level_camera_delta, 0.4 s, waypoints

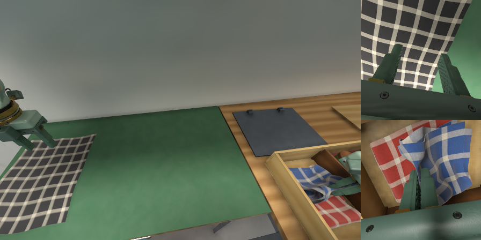R 423 408 132, -8 99 7, -13 -8 99, 3. L -435 371 252, 0 100 -1, 99 1 16, 52. Base. Head -10 46. Camera 493, 0 72 70, 100 0 0

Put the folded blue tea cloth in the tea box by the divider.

R503518483503500501497 L500500500500500500500 B500500500
